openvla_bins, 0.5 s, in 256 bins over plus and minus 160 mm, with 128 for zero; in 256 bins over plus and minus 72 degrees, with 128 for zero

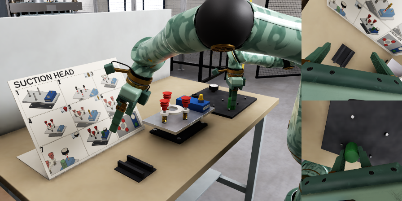R 366 5 1233, 0 94 35, 5 -35 94, 33. L -83 54 797, -37 82 43, 28 -34 90, 110. Base. Camera 482, 0 -94 -35

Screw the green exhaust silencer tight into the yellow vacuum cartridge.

127 110 120 128 127 128 53 128 128 128 128 128 128 255 128 128 128
